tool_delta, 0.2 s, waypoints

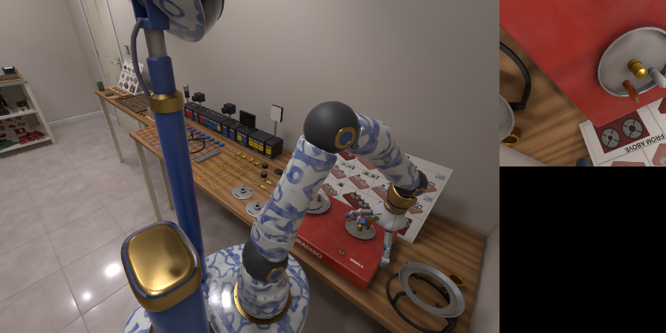R 421 614 522, 5 99 16, 25 -16 96, 142, tips 0 -105 131, 91 53 132, -91 52 132. Base. Camera 731, 1 56 83, 100 -1 0

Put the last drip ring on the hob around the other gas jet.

R449457490501500498500t500500500i500500500m500500500 B500500500
